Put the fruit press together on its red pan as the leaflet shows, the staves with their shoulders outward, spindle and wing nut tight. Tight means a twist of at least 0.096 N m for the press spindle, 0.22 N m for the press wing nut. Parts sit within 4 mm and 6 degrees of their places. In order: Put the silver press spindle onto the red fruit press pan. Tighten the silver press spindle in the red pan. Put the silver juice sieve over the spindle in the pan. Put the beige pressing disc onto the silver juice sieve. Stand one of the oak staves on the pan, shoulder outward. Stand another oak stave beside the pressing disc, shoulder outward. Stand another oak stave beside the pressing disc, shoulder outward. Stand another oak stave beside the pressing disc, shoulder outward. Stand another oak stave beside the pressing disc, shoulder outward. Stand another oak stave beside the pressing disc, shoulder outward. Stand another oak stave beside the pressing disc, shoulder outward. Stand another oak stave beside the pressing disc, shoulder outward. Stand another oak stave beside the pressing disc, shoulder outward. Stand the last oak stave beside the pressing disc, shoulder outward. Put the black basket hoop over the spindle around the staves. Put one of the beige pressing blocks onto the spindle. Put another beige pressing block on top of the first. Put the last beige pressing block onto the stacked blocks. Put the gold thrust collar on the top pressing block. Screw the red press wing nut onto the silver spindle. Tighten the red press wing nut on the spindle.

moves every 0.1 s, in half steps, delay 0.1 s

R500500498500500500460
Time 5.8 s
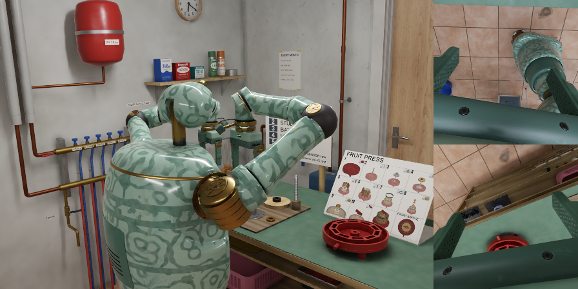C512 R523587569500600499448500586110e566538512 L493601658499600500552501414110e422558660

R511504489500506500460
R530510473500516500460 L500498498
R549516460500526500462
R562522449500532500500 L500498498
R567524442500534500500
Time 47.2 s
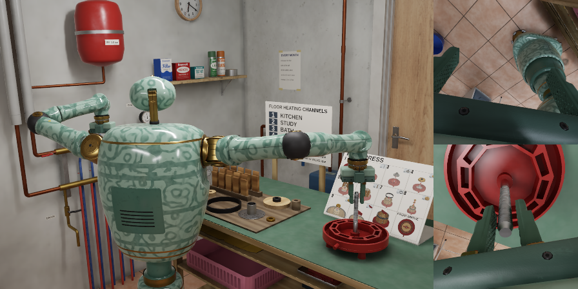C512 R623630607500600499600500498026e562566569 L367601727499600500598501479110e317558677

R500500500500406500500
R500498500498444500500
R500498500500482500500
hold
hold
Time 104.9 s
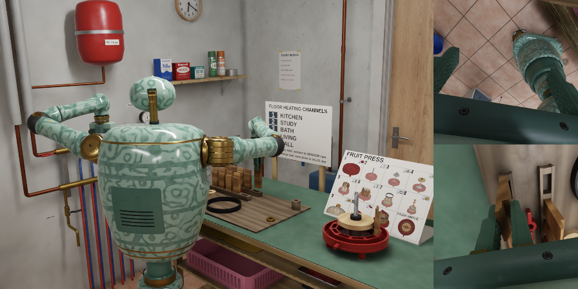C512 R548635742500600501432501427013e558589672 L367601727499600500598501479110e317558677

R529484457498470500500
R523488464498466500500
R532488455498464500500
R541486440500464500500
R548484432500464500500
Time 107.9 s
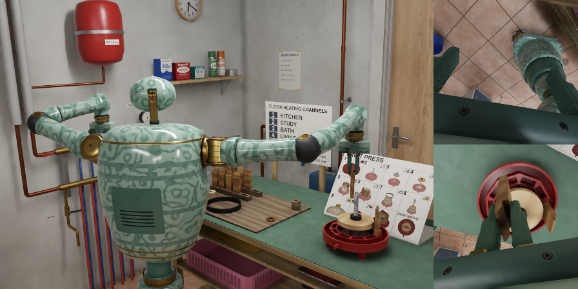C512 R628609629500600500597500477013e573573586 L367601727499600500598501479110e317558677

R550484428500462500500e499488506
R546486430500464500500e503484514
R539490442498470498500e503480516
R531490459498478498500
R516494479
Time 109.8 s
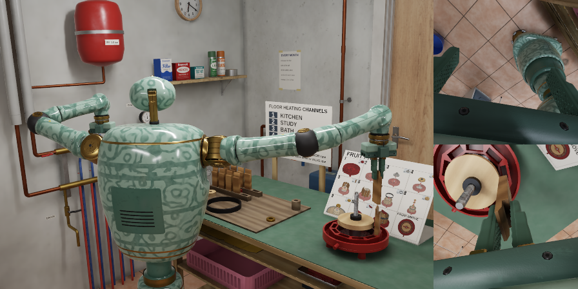C512 R642610609502600500599498512013e574568588 L367601727499600500598501479110e317558677

R500572500
R498570500500500498500
R498564500
R500540500
hold
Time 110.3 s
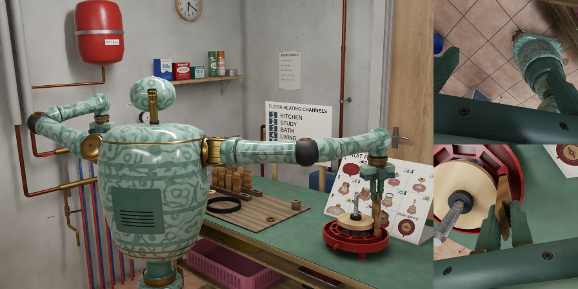C512 R642630609502600500599498512013e573575584 L367601727499600500598501479110e317558677

hold
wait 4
R500498498
hold
hold
hold
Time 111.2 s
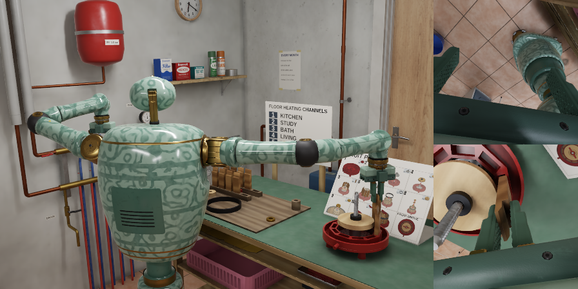C512 R642630609502600501599498512013e573576584 L367601727499600500598501479110e317558677

R500502500
R498506500500500502500
R496508500
R498510500
R500510498
R500510498
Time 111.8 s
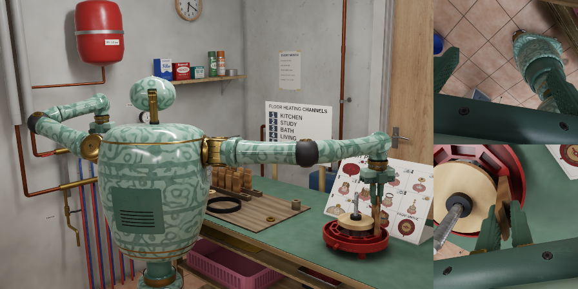C512 R642632609501600501599499512013e573576585 L367601727499600500598501479110e317558677

R500510500
R500510500
R500510500e502510500
R500508500
R500508500
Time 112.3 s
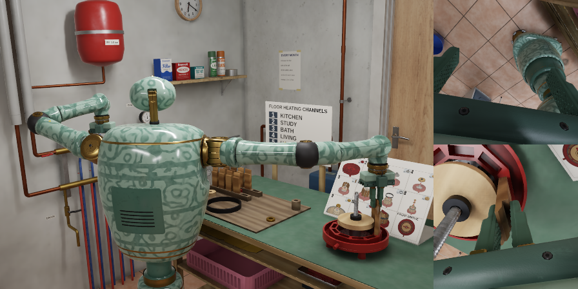C512 R642635609501600501599499512013e573578585 L367601727499600500598501479110e317558677

R500510500
R500510500
R500510500
R500510500
R500508500
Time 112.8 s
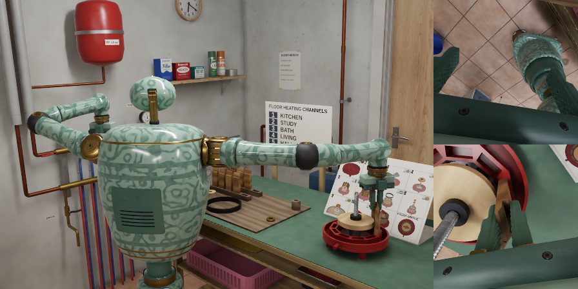C512 R641638609501600501599499512013e573579585 L367601727499600500598501479110e317558677

R500506500
hold
hold
R500502500500500500515
hold
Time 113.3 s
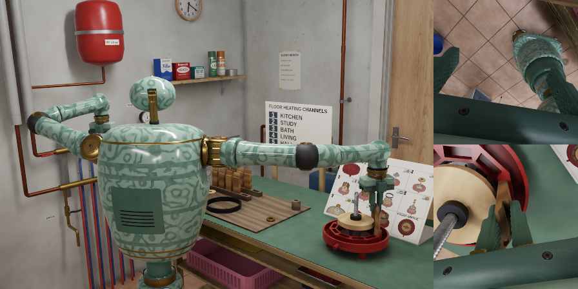C512 R641639609501600501599499512013e573579585 L367601727499600500598501479110e317558677

hold
hold
R500488498
R500470498
R496454504
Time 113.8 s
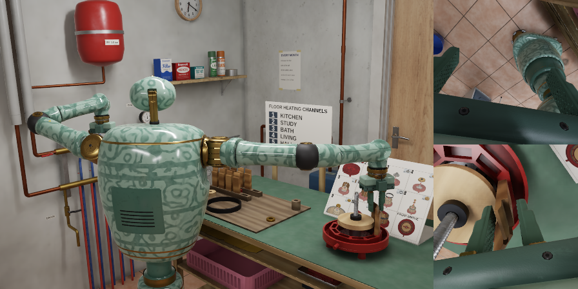C512 R642638609501600501599499512028e573579585 L367601727499600500598501479110e317558677

R489440511
R470448531500496500500e495488486
R447468559500492500500e490496479
R432488576500488502500e491498483
R429500580500486502500e495504490
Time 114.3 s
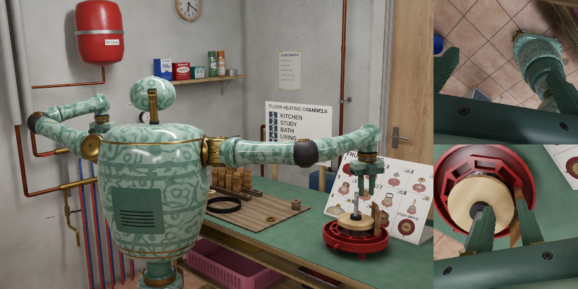C512 R633626619502600501599498517028e571575581 L367601727499600500598501479110e317558677

R427506584500488502500e498508496
R425506585500488502500e505504508
R425508583500488502500e507506513
R425508583500490502500e512510521
R427506582500490502500e514508529
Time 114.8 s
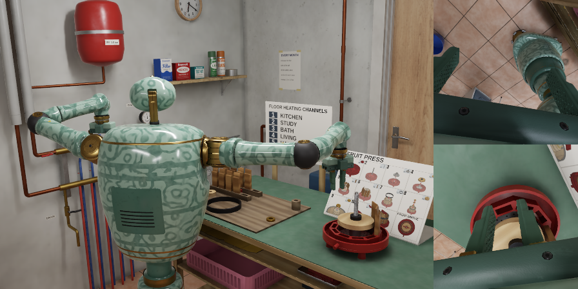C512 R613628641501600500596499528028e571577581 L367601727499600500598501479110e317559677

R427506582502488502500e517506537
R427508582502488500500e517506541
R427506582500490500500e520508550
R425506585500490502500
R425506585500488502500
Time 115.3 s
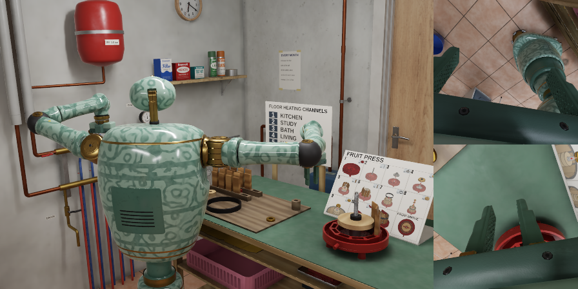C512 R592629664501600500593499538028e576579592 L367601727499600500598501479110e317558677

R425508581500488502500
R427506580502490502500
R427506580502490500500
R425506583500490500500
R427506582500490502500
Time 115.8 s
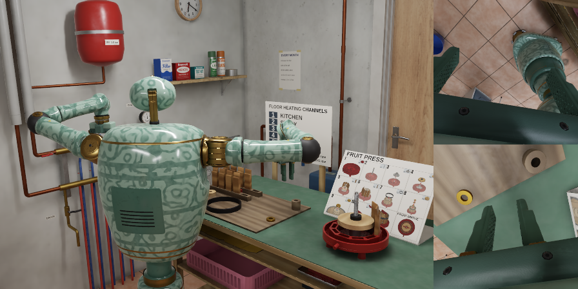C512 R572631687501600500588499547028e580581613 L367601727499600500598501479110e317558677

R429506580502490502500
R427506580502488500500
R427506580500488500500e478500596
R427506580500490500500
R427504580502490500500
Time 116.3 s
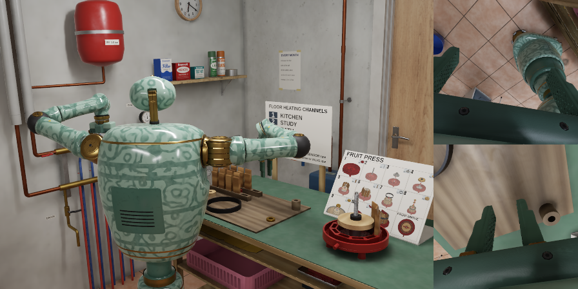C512 R551633710500600499583500556028e577583640 L367601727499600500598501479110e317558677

R427506580502490500500
R429506580502490500500
R429506582502488500500
R429504580502488502500
R434504572502490502500
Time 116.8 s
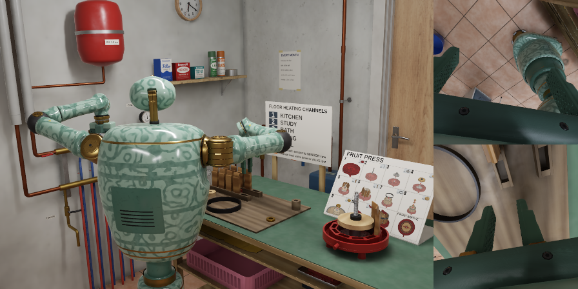C512 R531635732500600499577500564028e564583666 L367601727499600500598501479110e317558677

R449504557502492500500
R469502537
R489500515502498500500
hold
hold
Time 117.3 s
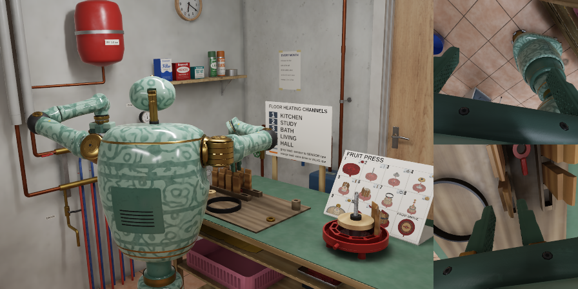C512 R521636743500600499573500568028e552583678 L367601727499600500598501479110e317558677

hold
R502520500
R502542500
R502548498
R502544498
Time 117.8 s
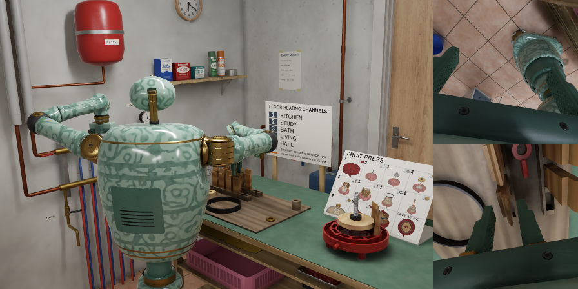C512 R521642743500600500573500568028e552586678 L367601727499600500598501479110e317558677

R500526500
hold
hold
R502498498500500500472
hold
R500500498
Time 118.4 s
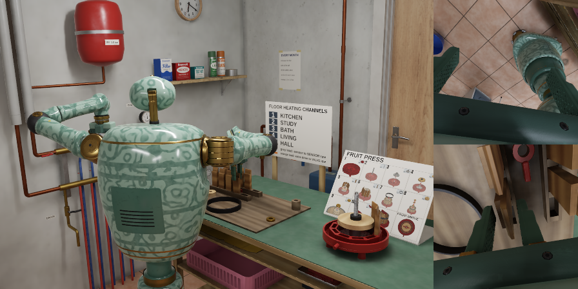C512 R521647743500600500573500568028e552589678 L367601727499600500598501479110e317558677

hold
hold
hold
R500494500
R500472500
R500452500
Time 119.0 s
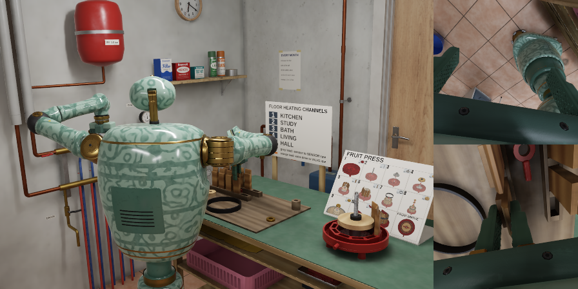C512 R521647743499600499573501568013e552589678 L367601727499600500598501479110e317558677

R502464500
R502486500
hold
hold
R511480485500506500500
